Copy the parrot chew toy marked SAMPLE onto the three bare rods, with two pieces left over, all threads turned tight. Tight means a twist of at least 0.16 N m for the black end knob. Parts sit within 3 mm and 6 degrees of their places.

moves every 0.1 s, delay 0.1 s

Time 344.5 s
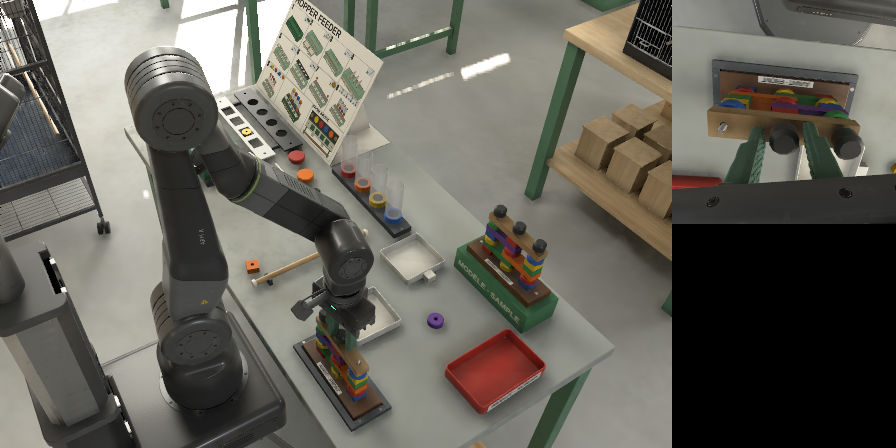C546 R505753428500600500419500559035e449620425

R500500500500446500500
R499500500500446500500
R499500500500445500500
R500499500501445500500
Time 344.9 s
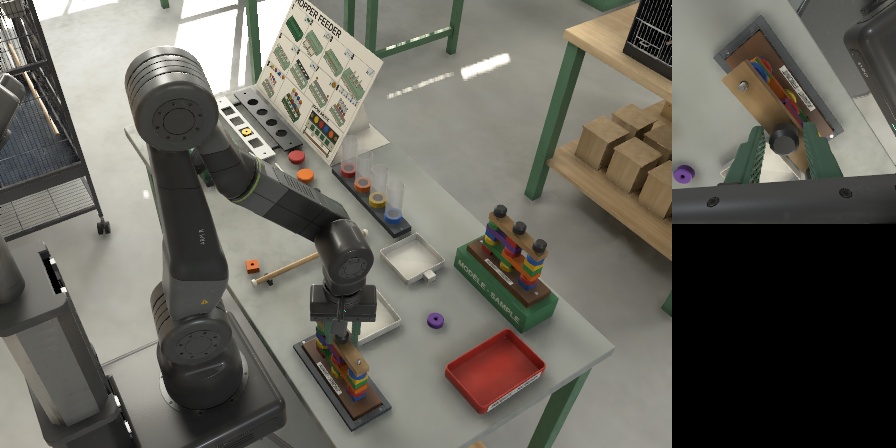C546 R504753428500600500401500490035e449620425

R500499500501446500500
R500500500500446500500
R500500501500445500500
R500500501500445500500
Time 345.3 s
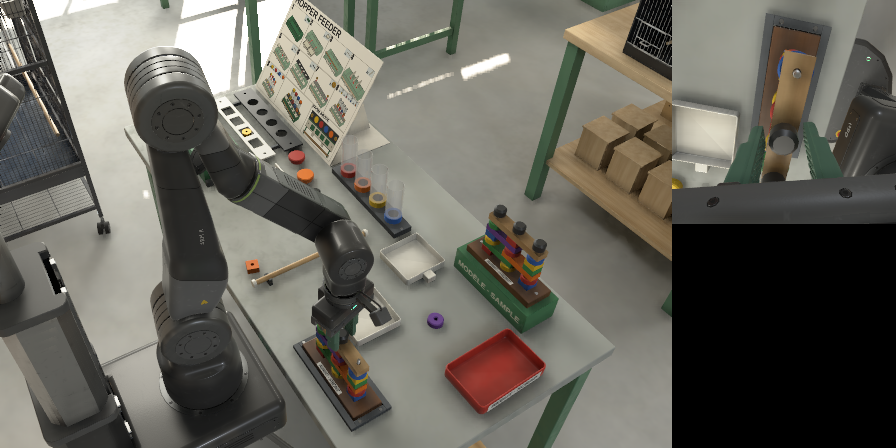C546 R505753428500600501450500413035e449620425

R500500500500446499500
R499500500500446499500
R499500500500446500500
R500500500500446500500
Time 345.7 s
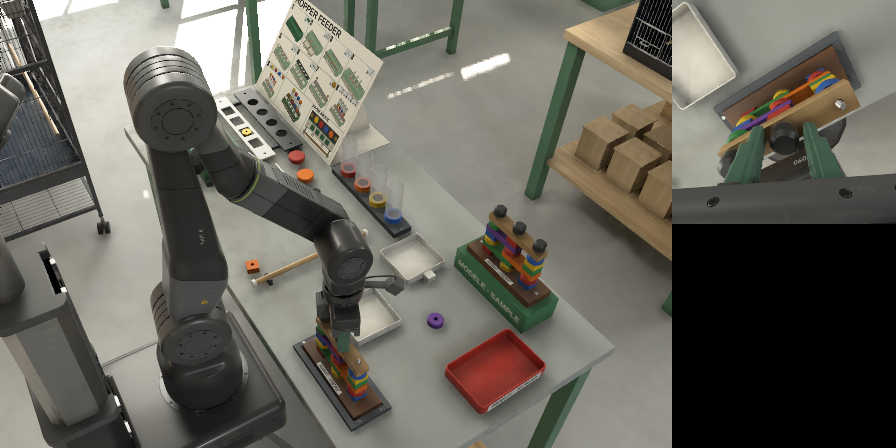C546 R504753428500600501530501405035e449620425

R501500500500446500500
R500500500500445500500
R500500500500445500500
R500499500500446499500
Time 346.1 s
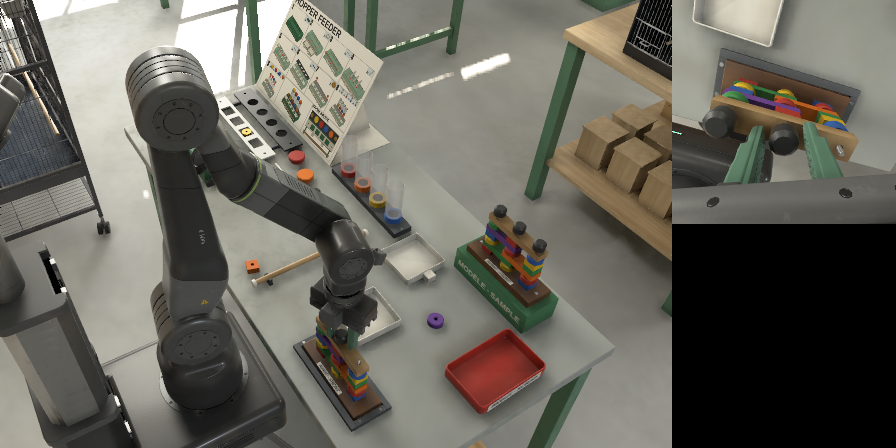C546 R505753428500600501591501459035e449620425

R500499500500446499500
R499500500500446500500
R499500500500446500500
R500500500500445500500
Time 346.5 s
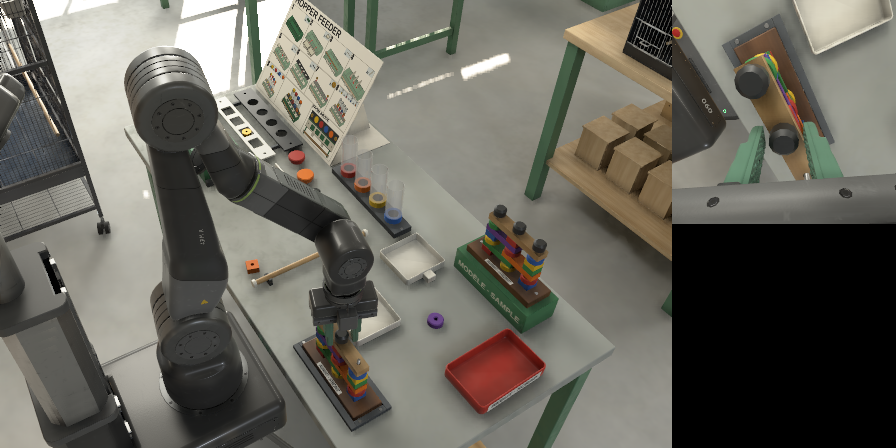C546 R504753428500600500592500540035e449620425

R500500500500447500500
R500500500500457500500
R500500500500469499500
R500500500500483499500
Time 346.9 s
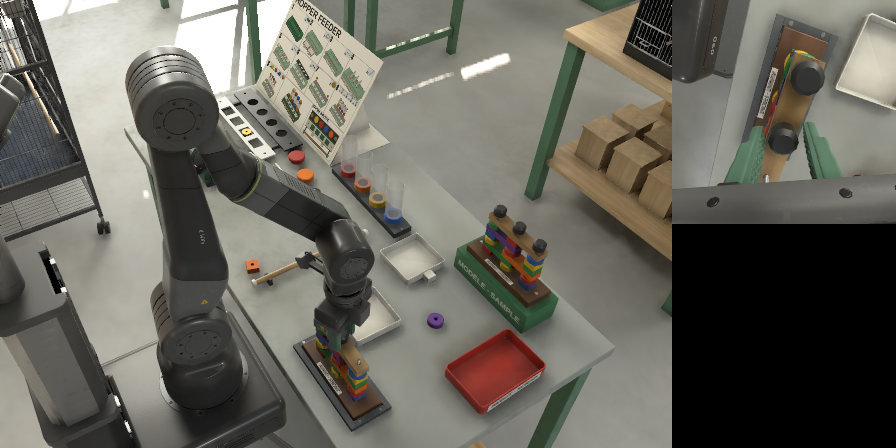C546 R505753428500600500552500585035e449620425

R499500500500494500500
hold
R500500500500501500465
hold
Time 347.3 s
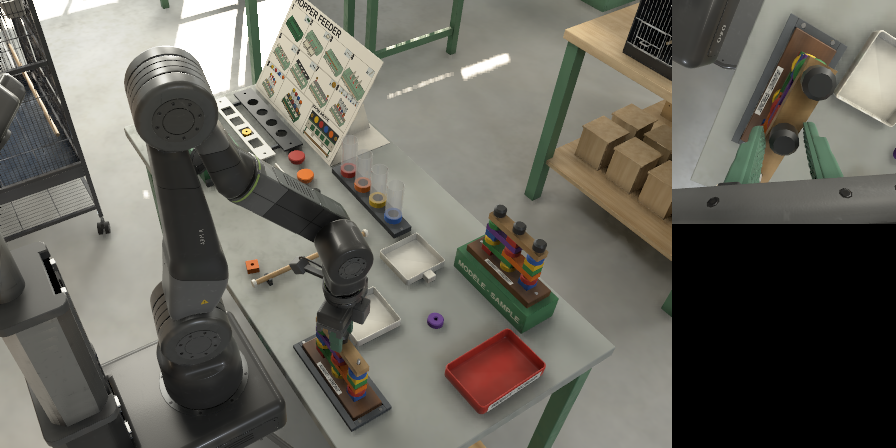C546 R504753428500600500544500590035e449620425

hold
hold
hold
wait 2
R500499500500522500500
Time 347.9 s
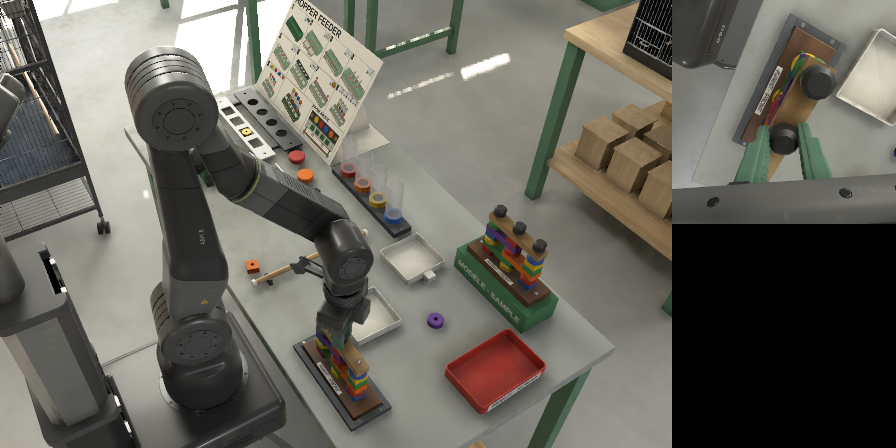C546 R504753428500600500544500590024e449620425

R500499500500545500500
R500499500500553500500
R500499500500553500500
R500499501500553500500
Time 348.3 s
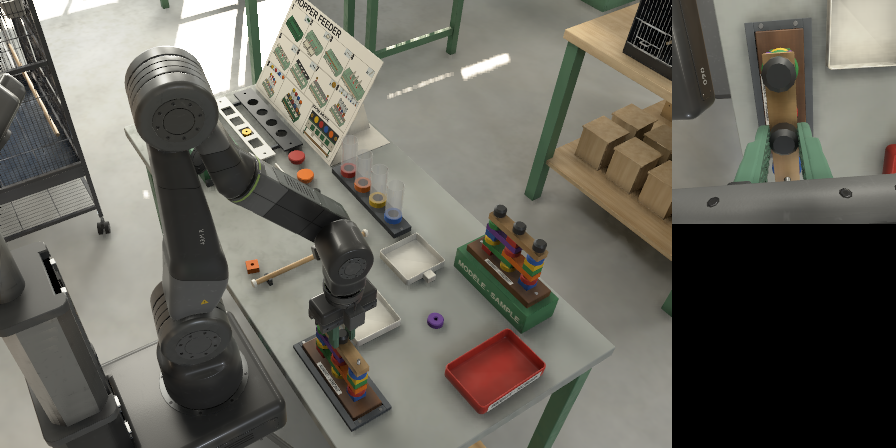C546 R505753428500600500589500545024e449620425

R500500501500553500500
R500500500500553500500
R500500500500554500500
R500500500500554500500
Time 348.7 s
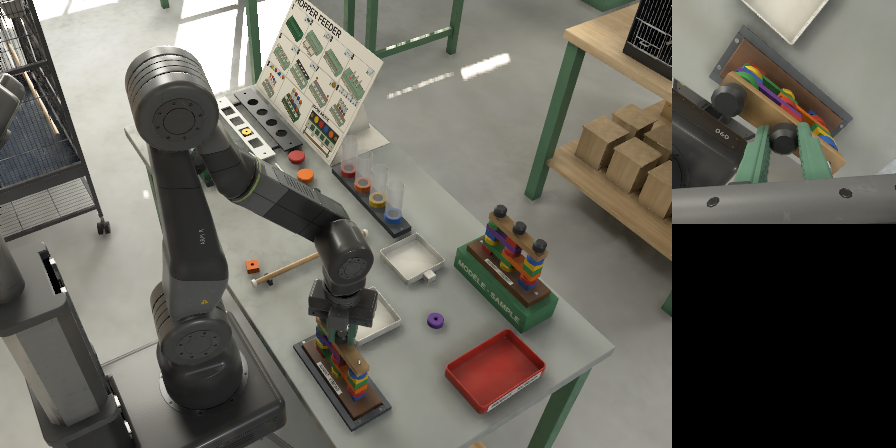C546 R505753428500600500590500456024e449620425

R500500500500553500500
R500500500500553500500
R500500500500553500500
R500500500500553500500
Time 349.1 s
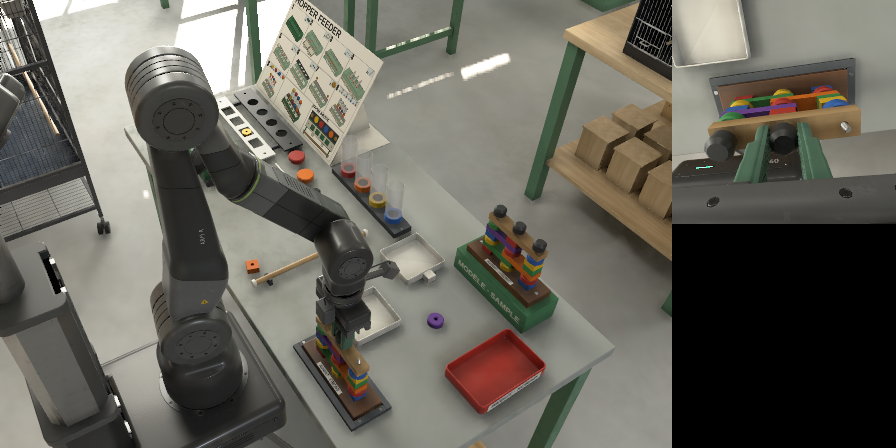C546 R504753428500600500540500408024e449620425

R500500500500553500500
R500500500500553500500
R500500500500554500500
R500500500500554500500
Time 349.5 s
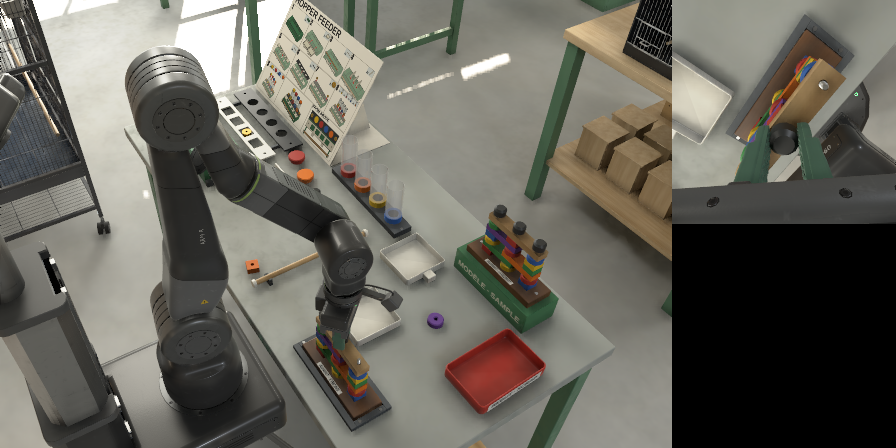C546 R504753428500600500451500413024e449620425

R500500500500553500500
R500500500500553500500
R500500500500552500500
R500500500500544500500
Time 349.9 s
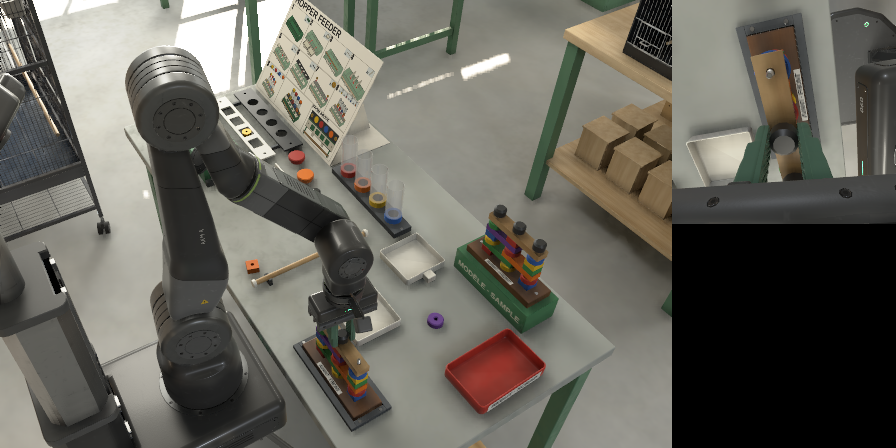C546 R505753428500600500403500476024e449620425

R500500500500536500500
R500500500500531500500
R500500500500527500500
R500500500501524500500
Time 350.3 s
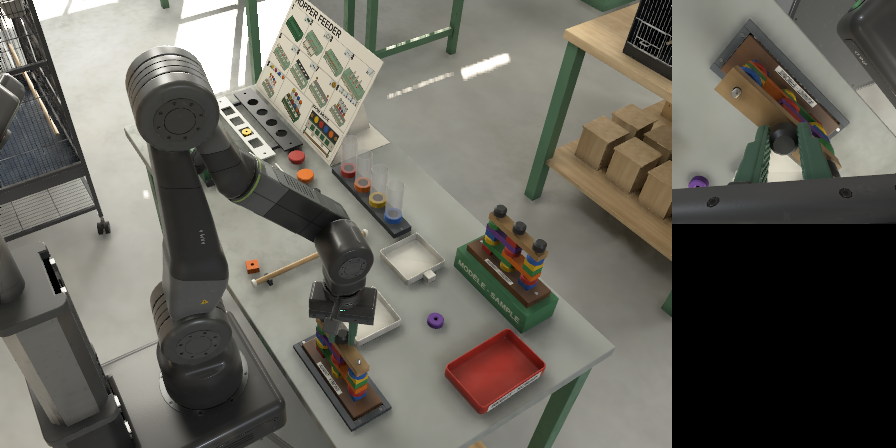C546 R505753428500600500403500524024e449620425

R500500500501522500500
R500500500500519500500
R500500500500517500500
R500500500500514500500
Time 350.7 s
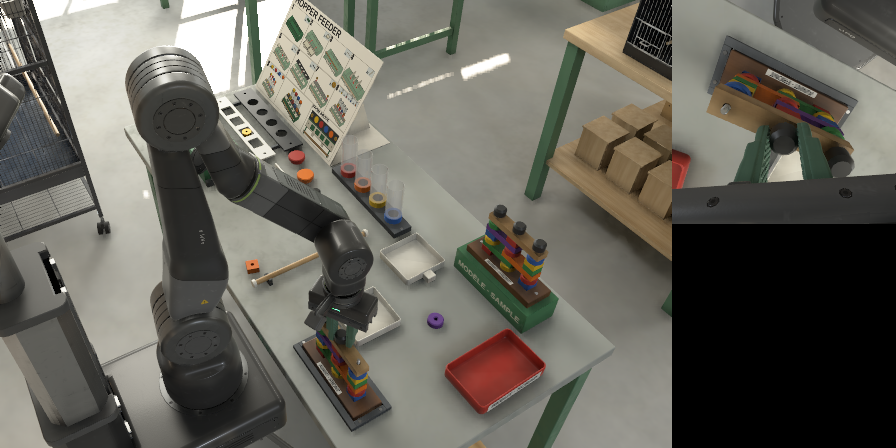C546 R504753428500600500413500550024e449620425

R500500500500511500500
R500500500500507500500
R500500500500504500500
hold
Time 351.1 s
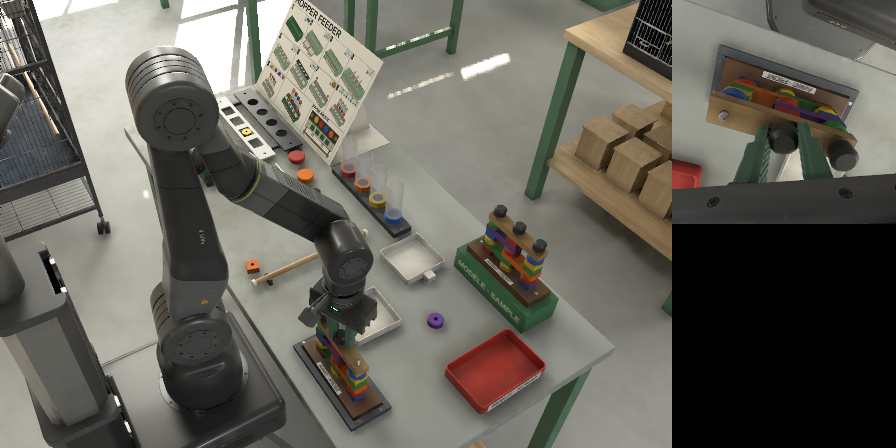C546 R504753428500600500418500558024e449620425

hold
hold
R500500500500502500514
hold
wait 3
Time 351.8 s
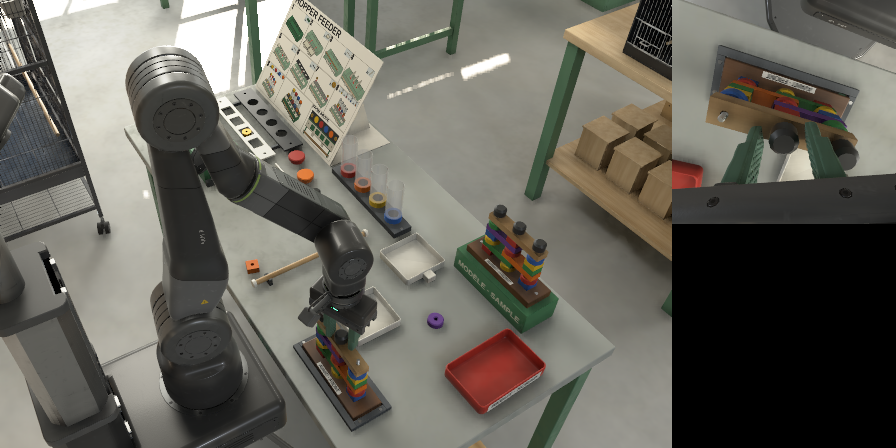C546 R505753428500600500419500559038e449620425

hold
hold
hold
R500490500
R500482501500499500500
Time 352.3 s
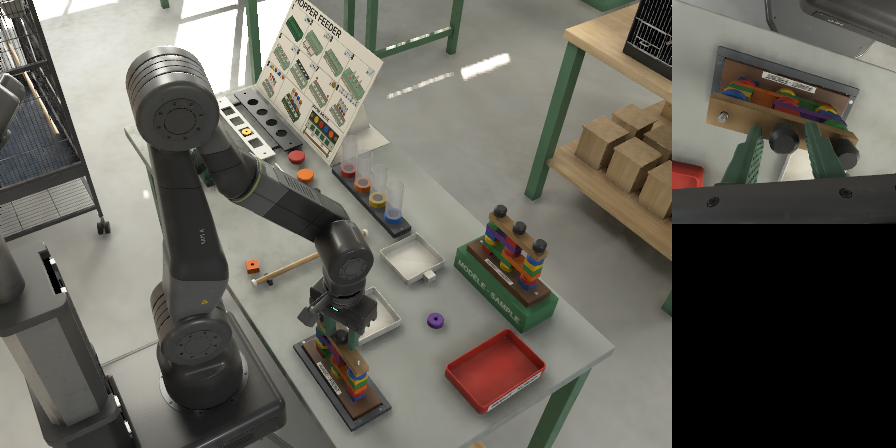C546 R505751428500600500419500559038e447620424

R498479507500494500500
R497482516500488500504
R496492530500482500500
R495502541500478500500
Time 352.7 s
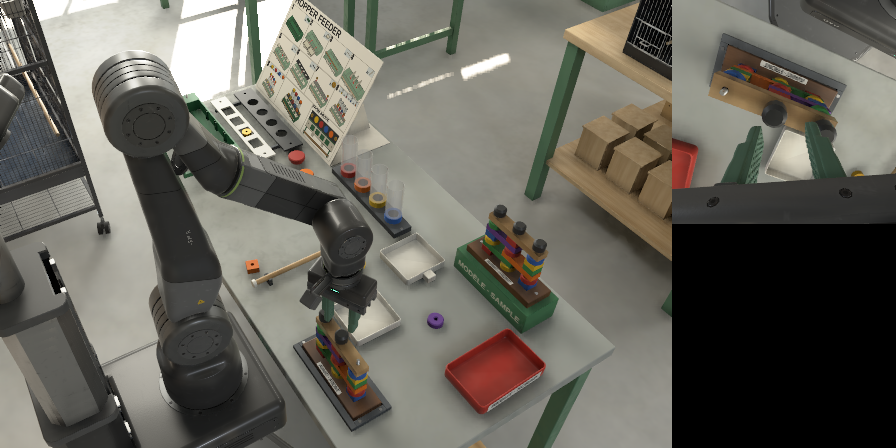C546 R503745435500600500410500544038e440620421

R495506546500477500500
R495507547501476500500
R494507547501476501500
R494507547501476501500
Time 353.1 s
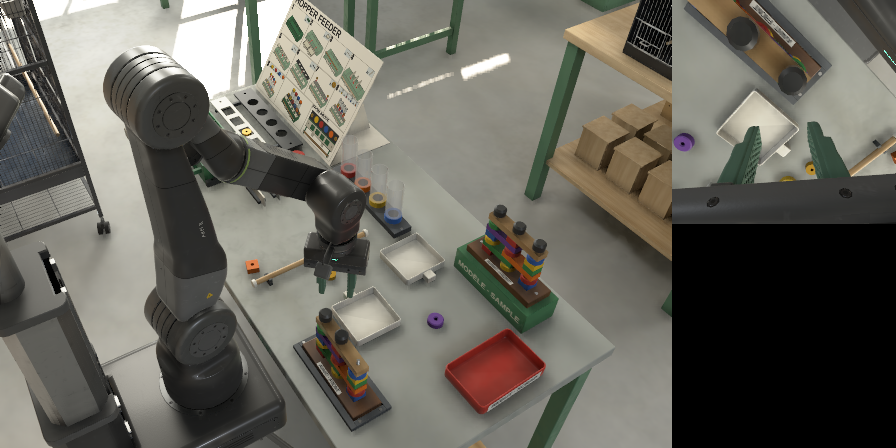C546 R502747453500600500401500514042e445620425

R494507547501477500500
R494507547501477500500
R494507547501476500500
R494507546501476500500
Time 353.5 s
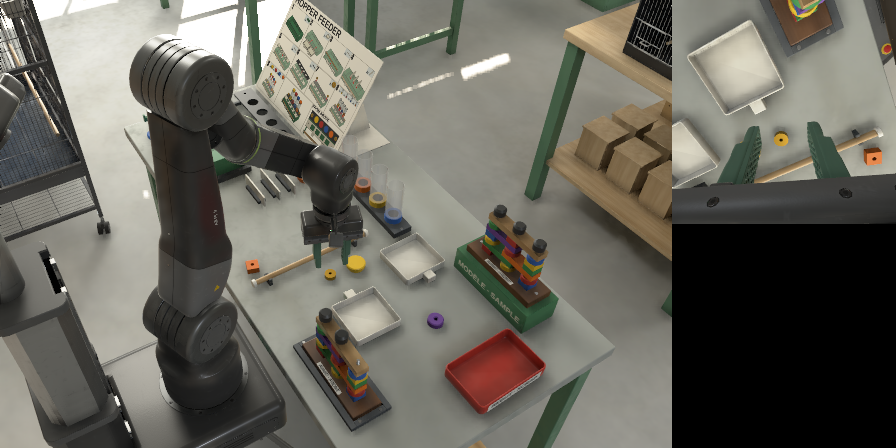C546 R499750474500600500402500478042e451621435

R494507546500477500500
R494507546500477501500
R494507547501476501500
R494506546501476500500
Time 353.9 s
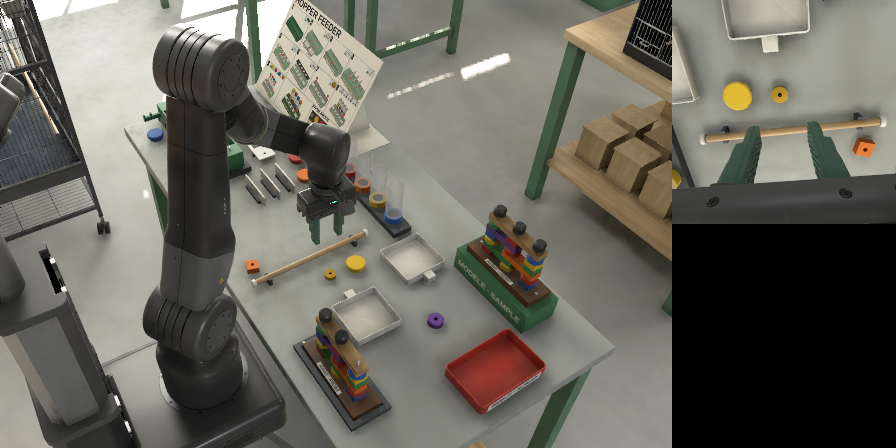C546 R497753497500600499419500441042e455625452

R494506546501477500500
R494506546501477500500
R494507545501477500500
R494507545500477500500
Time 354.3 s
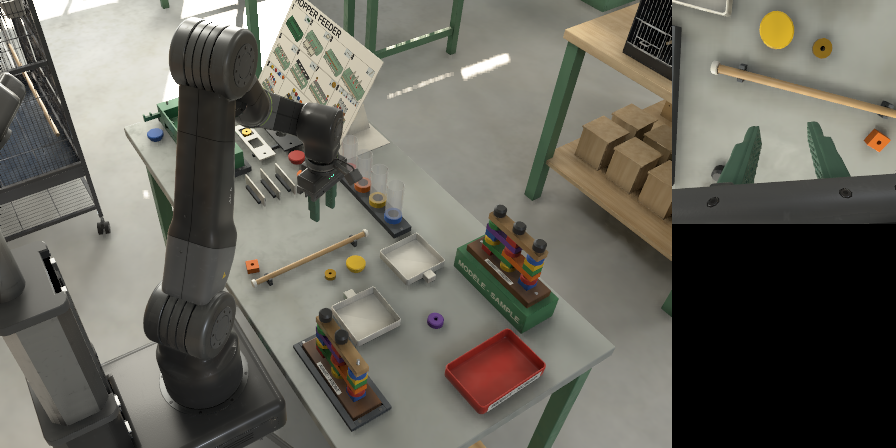C546 R494756515500600500442500419042e457629462

R494506545500476500500
R494506545501476501500
R494506545501477501500
R495506544501477500500
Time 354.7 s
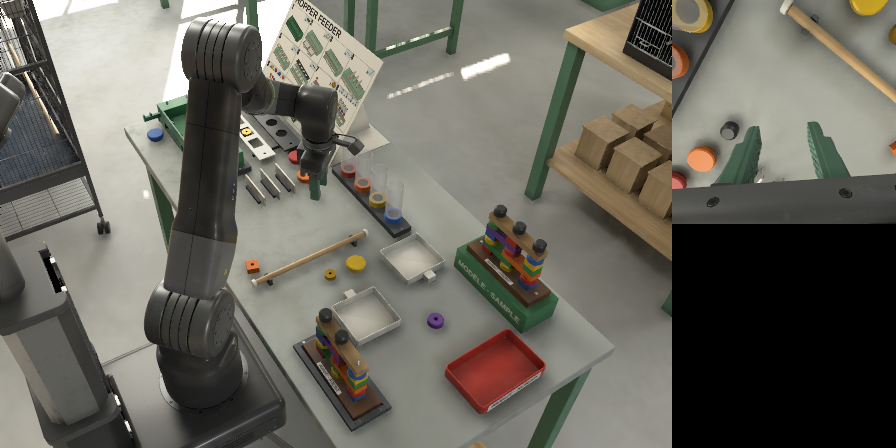C546 R492759539500600500479500402042e457638479

R495509541501477500500
R495514535500477500500
R496520525500478500500
R498524516501480500500
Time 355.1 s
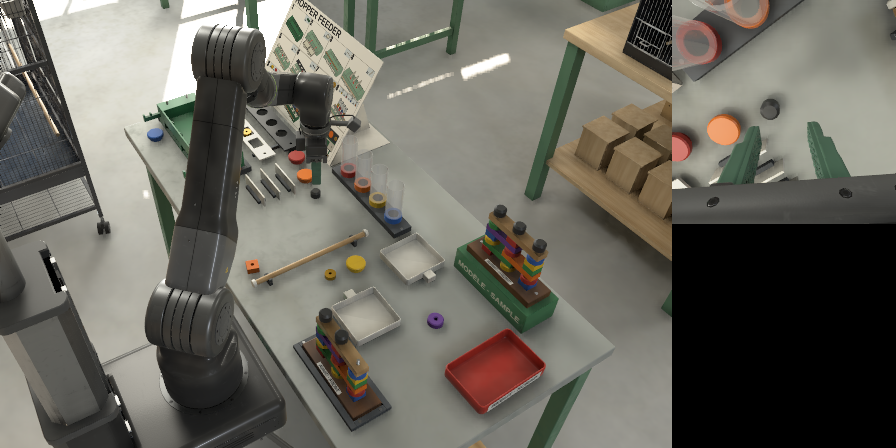C546 R490766554500600499514499401042e458647492

R499521507501486500500
R499514501501492500500
R500506499501496500500
hold
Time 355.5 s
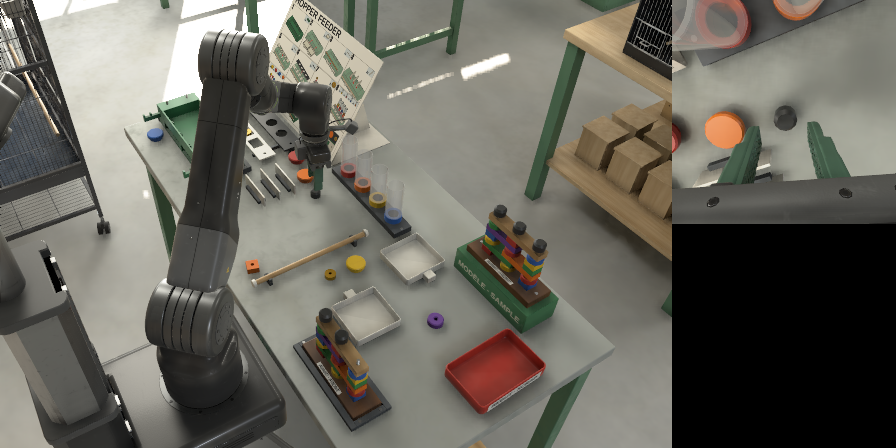C546 R490773557500600500529500404042e458651496

hold
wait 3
R499498498
hold
hold
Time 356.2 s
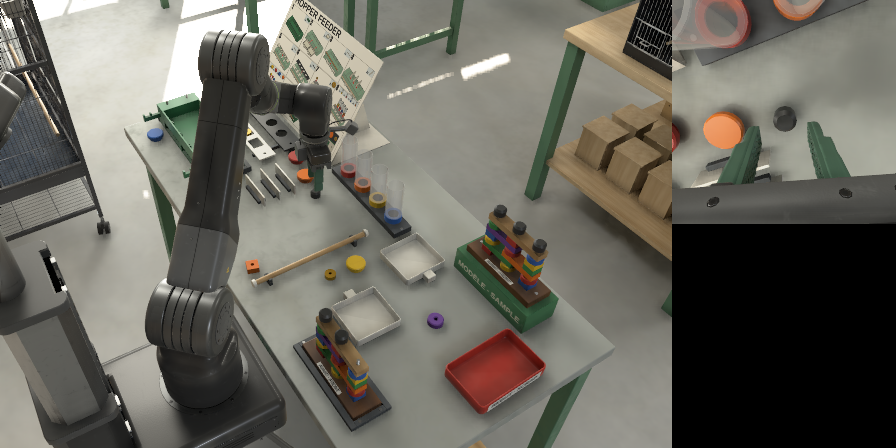C546 R490773557500600500529500404042e458651496

R500499498
hold
R500500499500499500500
R500503499500495500500
R500506499500491500500
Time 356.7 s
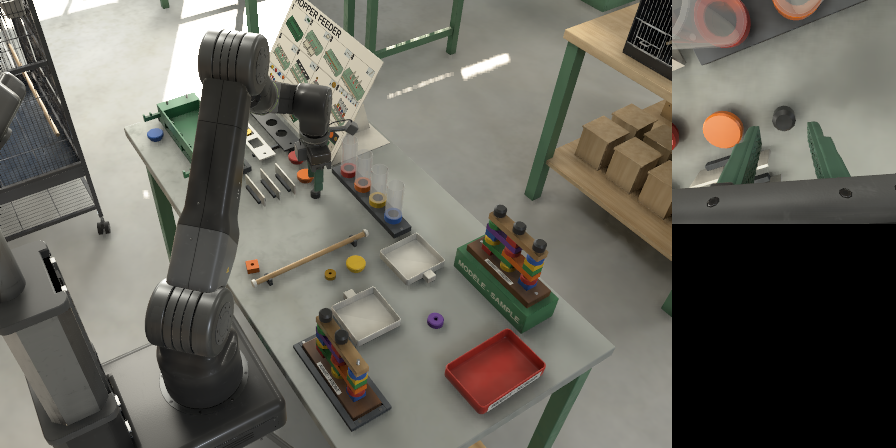C546 R490773556500600500531500405042e458652496

R500508498500488500500
R500509498500487500500
R500513499500491500500
R500517499
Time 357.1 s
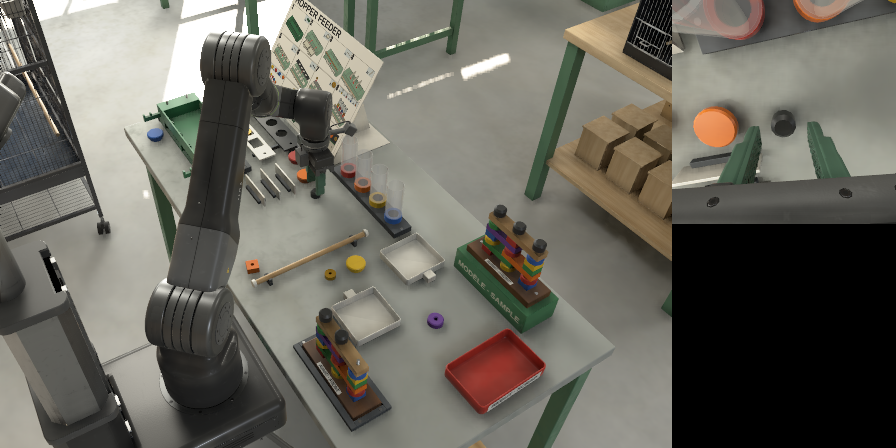C546 R490777556500600500545500411042e459653497

R500515499500499500500
R500510499
R500505499
hold
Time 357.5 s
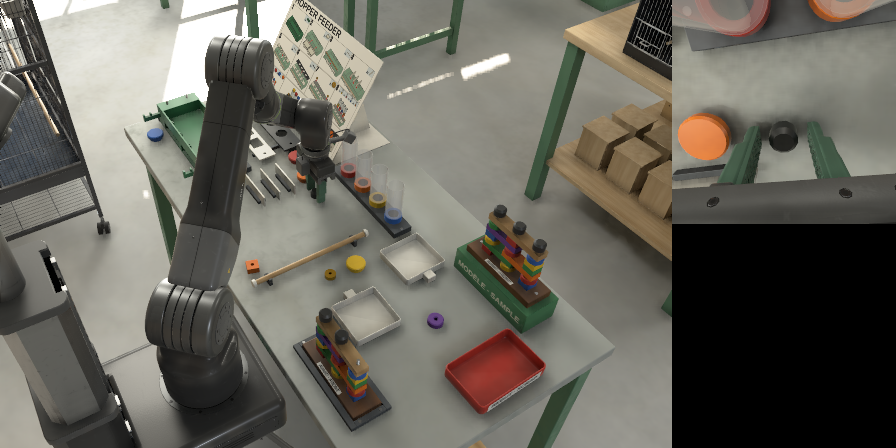C546 R490784556500600500548500412042e460657501

hold
R500498499501500500460
R500499499501500500460
R500499498500500500460
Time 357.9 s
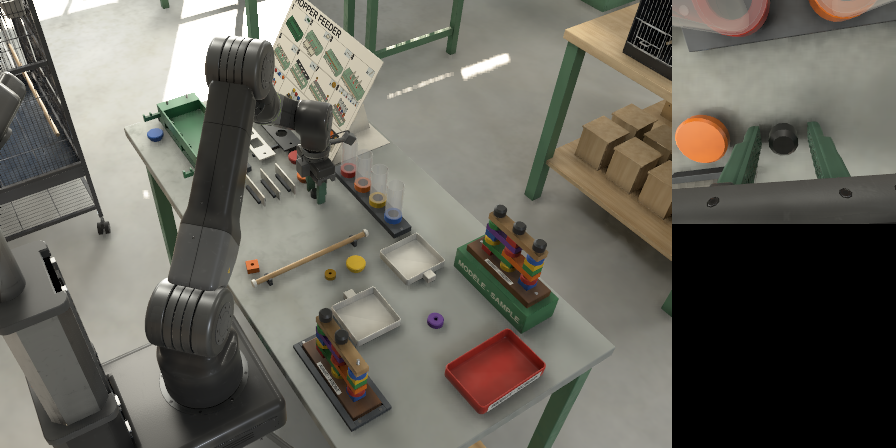C546 R490784556500600500548500412042e460657501

hold
R499499499500500500466
hold
hold
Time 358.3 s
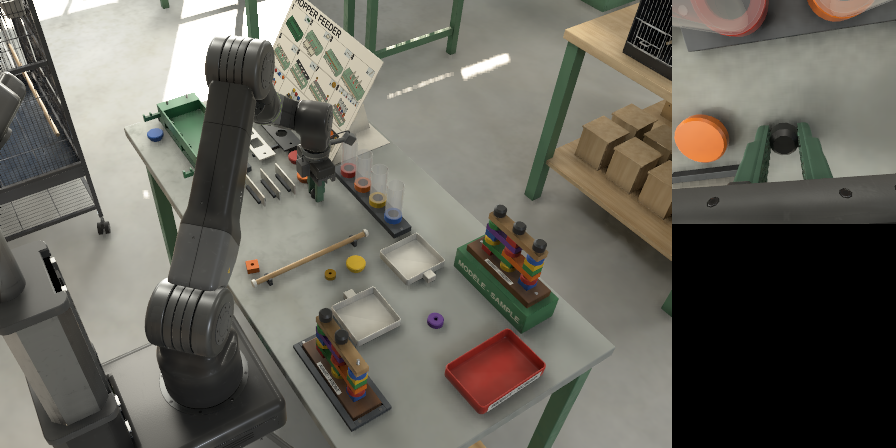C546 R490784556500600500548500412024e460657501

R500499499
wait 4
R500489499
R500478498500498500500
R500465493500492500500
R501456487500486500500
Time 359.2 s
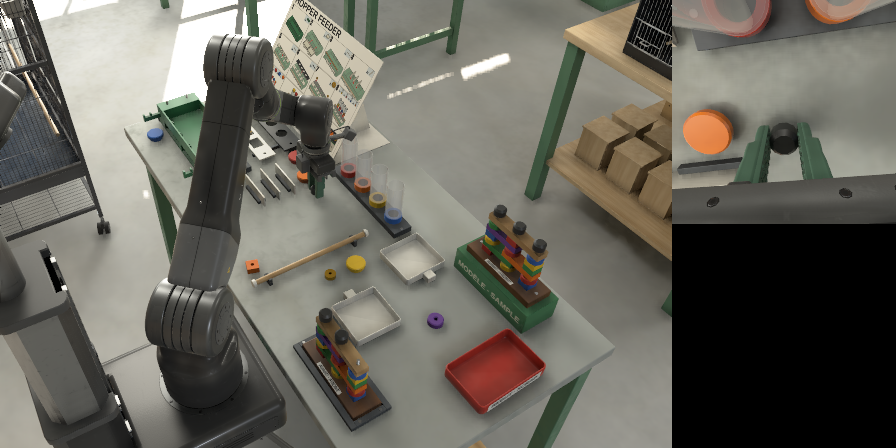C546 R490777556500600500551500414024e459652496

R503457476500483500500
R505466465500482500500
R506476456500483500500
R507484450499484500500
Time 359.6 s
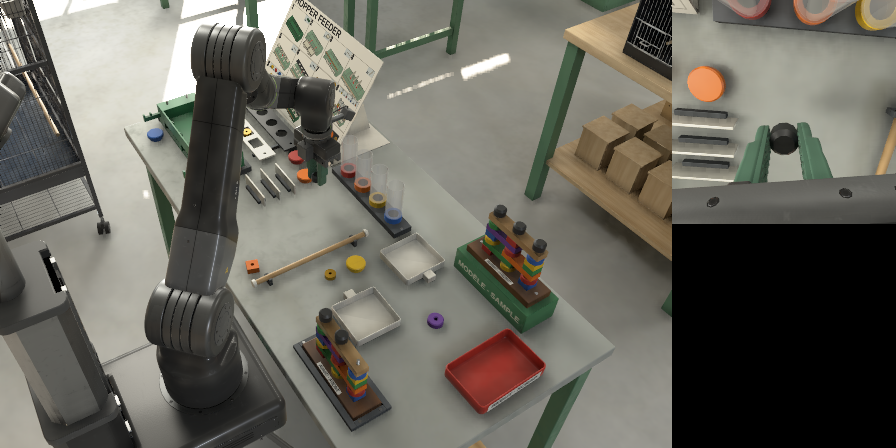C546 R492761544500600501571501430024e458639481

R508489447499485500500
R508490447500485500500
R507491447500485499500
R507491447500485499500
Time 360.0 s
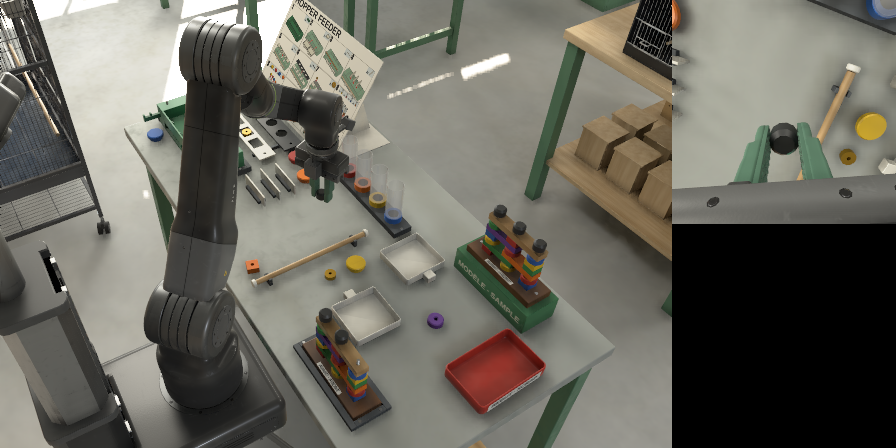C546 R495756521500600501586501449024e457630465

R508491447499485500500
R508491447499485500500
R508491447499485500500
R508490447500485500500
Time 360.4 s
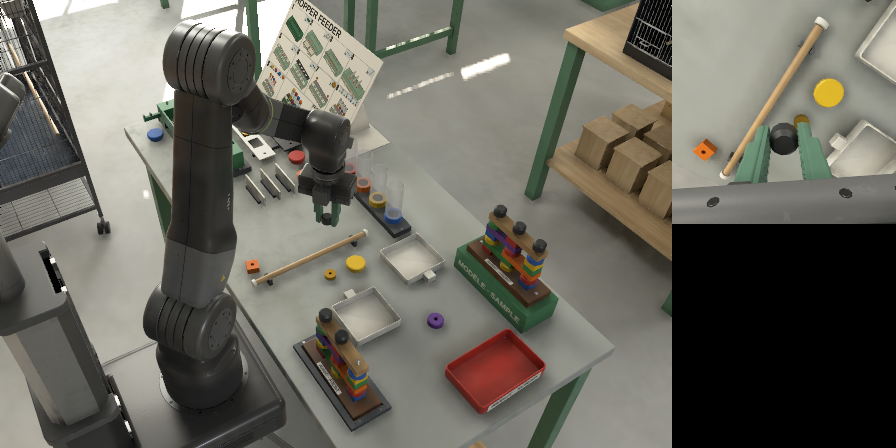C546 R498752501500600500595500468024e456626453

R508491447500485500500
R508491447499485499500
R508491447499485499500
R508491447499485500500
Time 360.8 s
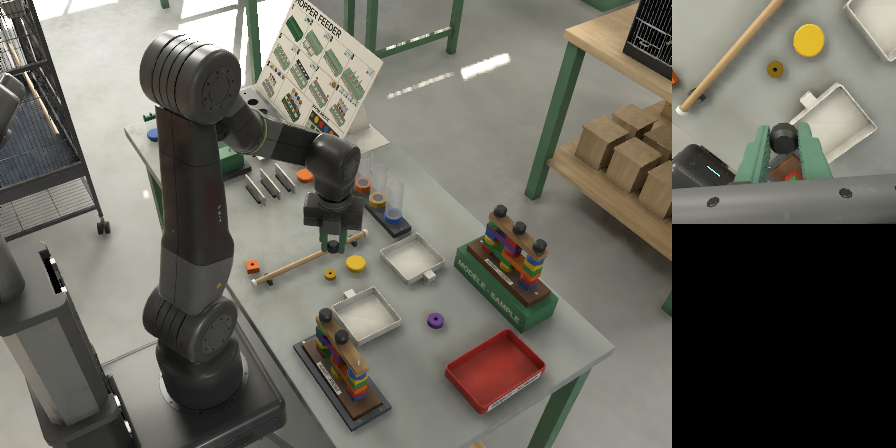C546 R501748474500600501600500494024e450621434

R508491448499485500500
R508491448499484500500
R508491448499484499500
R509490448499485499500
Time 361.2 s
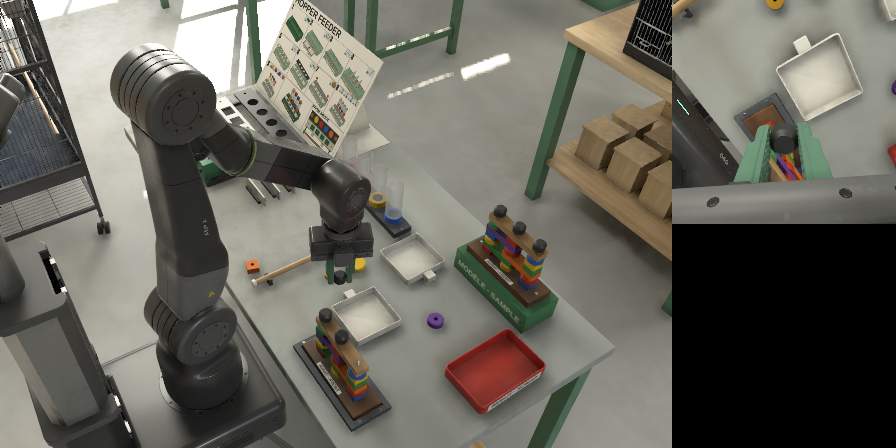C546 R504744451500600501598500518024e443620424

R509490447499485500500
R508493449499485500500
R507502456499485500500
R506511465499485500500
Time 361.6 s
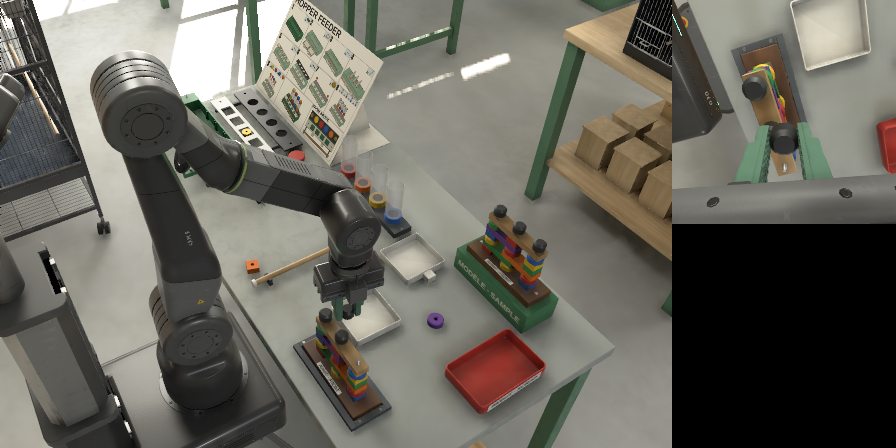C546 R507741431500600501593500537024e439620421

R505515480499489499500
R503513493499494499500
R501508499
hold
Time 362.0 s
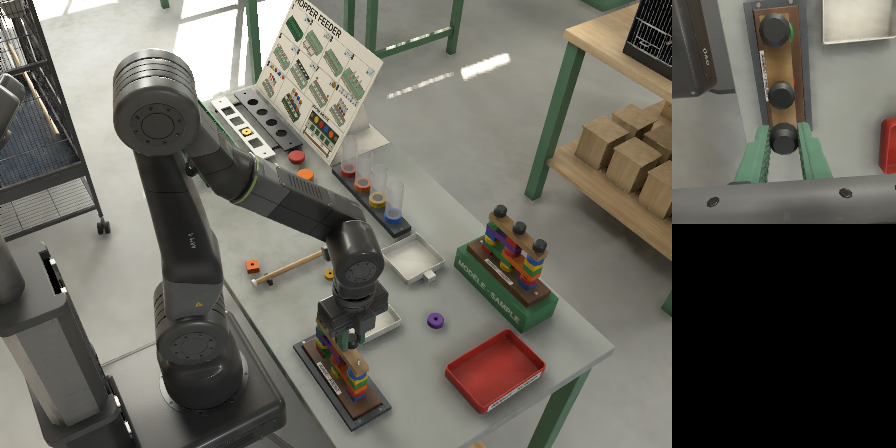C546 R509746421500600501585500552024e445620423

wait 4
R500500501
hold
R500500501
hold
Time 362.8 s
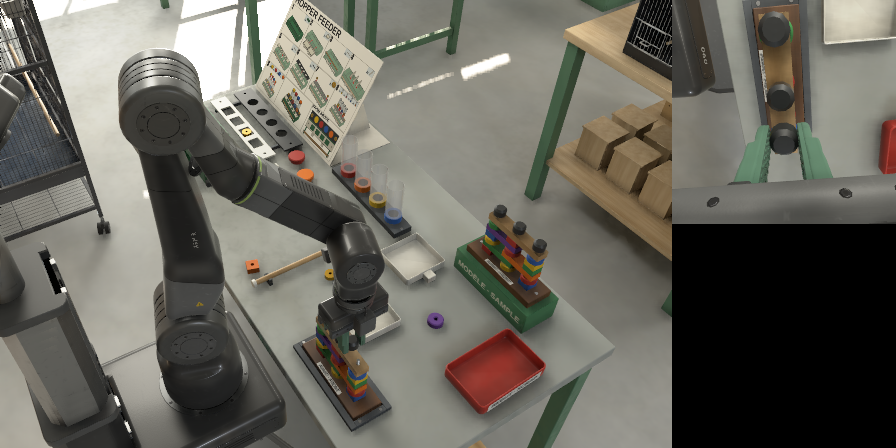C546 R509747421500600500585500552024e446620423

hold
R503501495
R506502490
R507504488
R506505490
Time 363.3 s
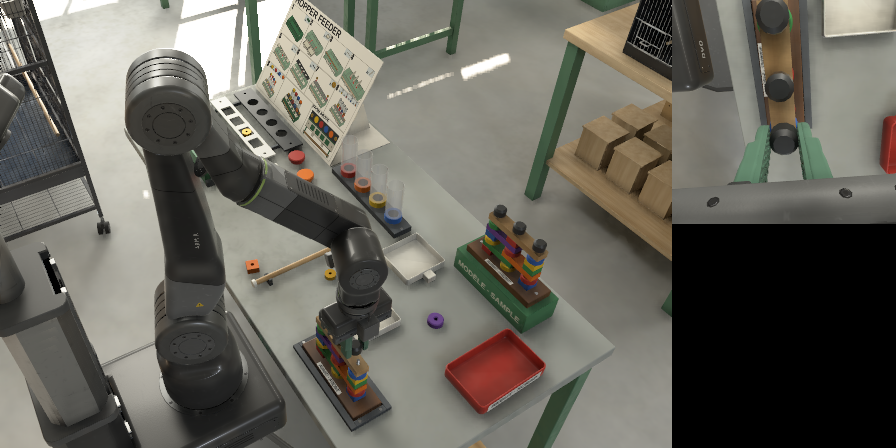C546 R510748418500600501585500552024e448620423

R504506494
R501506498
R500505501
R499505501
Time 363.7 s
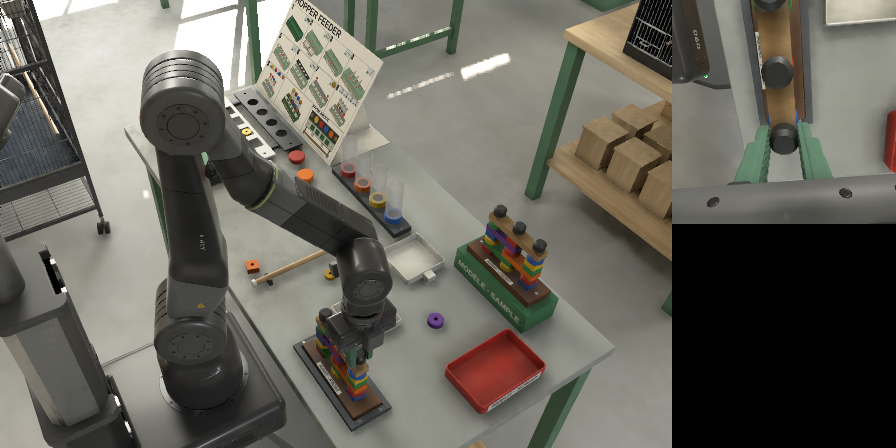C546 R512750416500600500585500552024e453621423

hold
R500501500
hold
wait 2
R500500500500523500500
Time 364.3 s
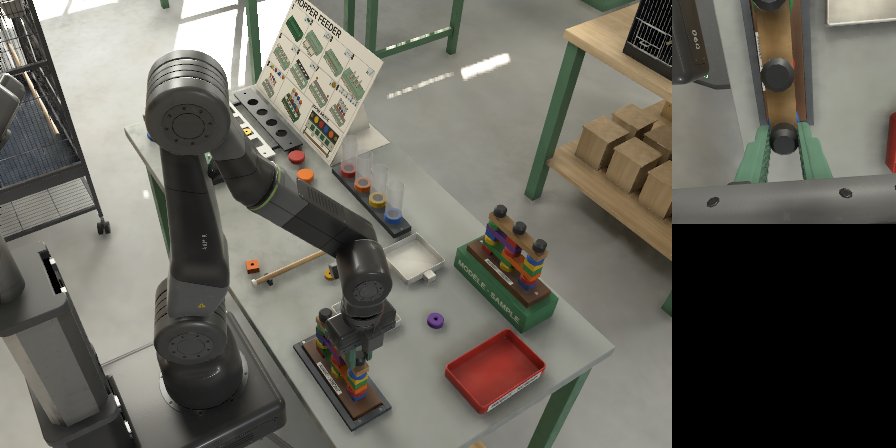C546 R512752416500600500585500552024e454621424

R500500500500546500500
R500500500500553500500
R500500500500554500500
R500500500500555500500
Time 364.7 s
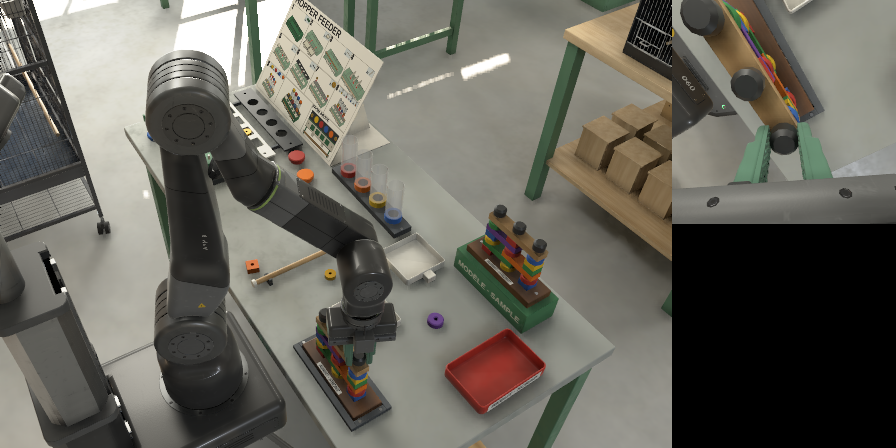C546 R512752416500600500599500490024e454621424

R500500500500555500500
R500500500500554500500
R500500500500554500500
R499500500500554500500
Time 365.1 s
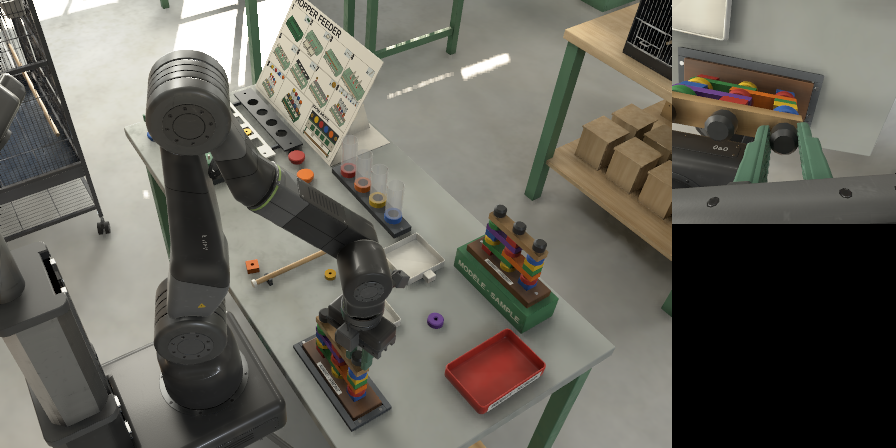C546 R512752416500600500559500419024e455621424

R499500500500554500500
R499500500500555500500
R500500500500555500500
R500500501500554500500
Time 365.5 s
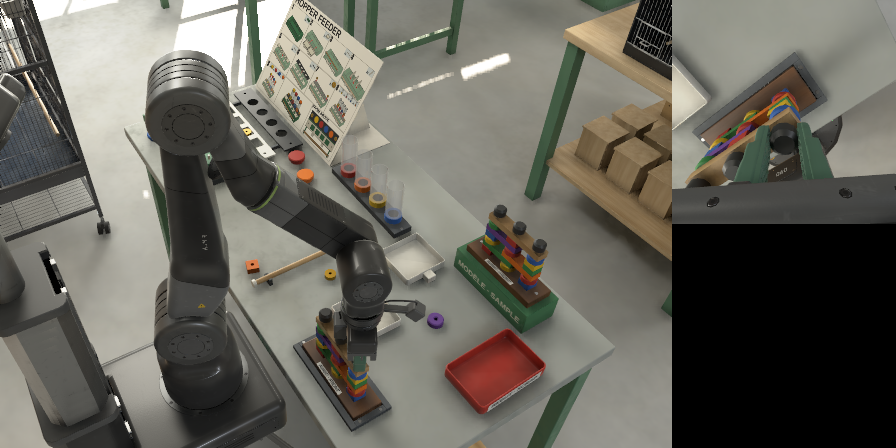C546 R512752416500600500479500402024e454621424

R499501501500554500500
R499501500500555500500
R499501500500555501500
R499501500500554501500
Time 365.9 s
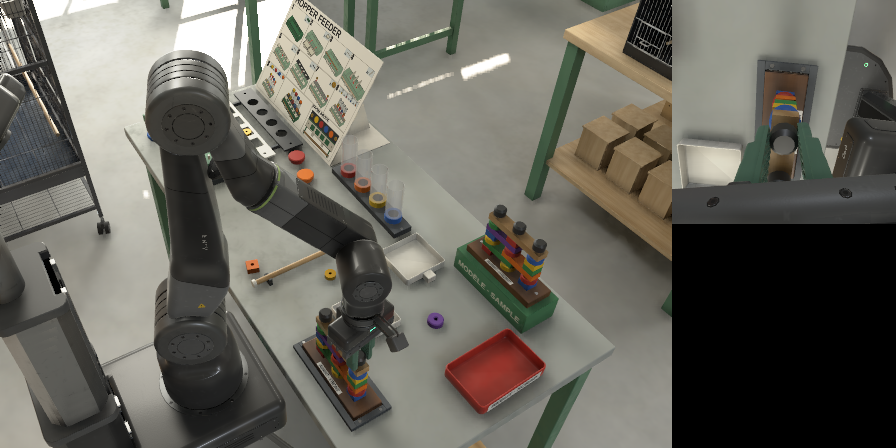C546 R512752416501600500419501441024e454621424

R499501500500554500500
R499501501500555500500
R499501501500555500500
R499501501500554500500
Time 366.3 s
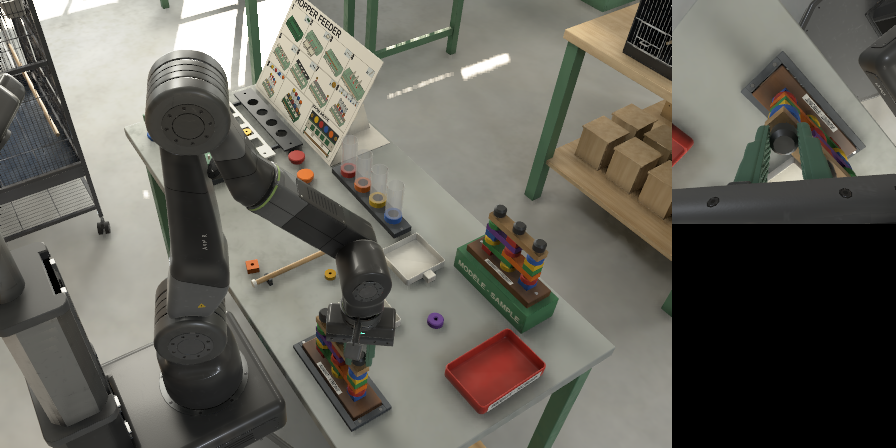C546 R512752416500600500402500520024e454621424

R500501501501553500500
R500501501501546500500
R500501500500537500511
R500501500500521500500
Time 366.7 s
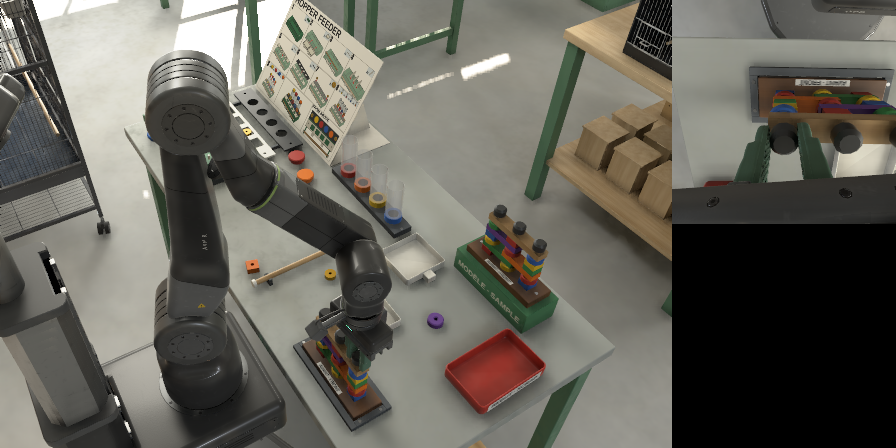C546 R512752416500600500450500587024e454621424

R500501500500507500500
hold
R499499501500496500500
R499499501500476500500
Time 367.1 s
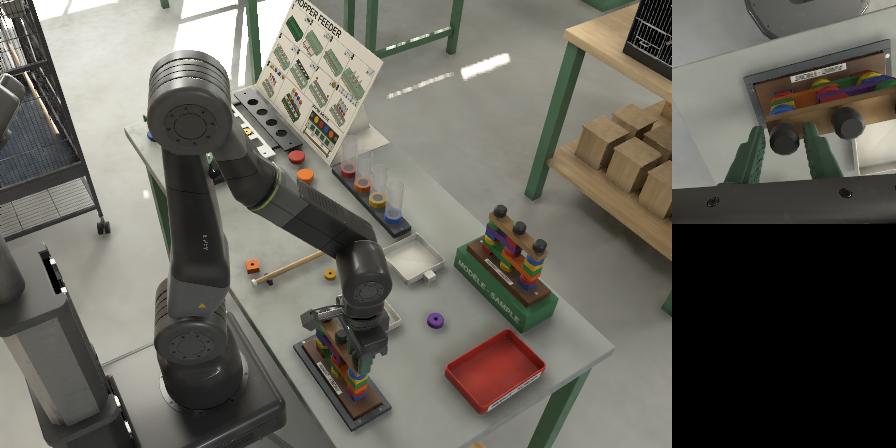C546 R512752416500600500461500592035e455621424

R500500500500456500500
R500500500500447500500
R500500500500446500500
R499500500500446500500
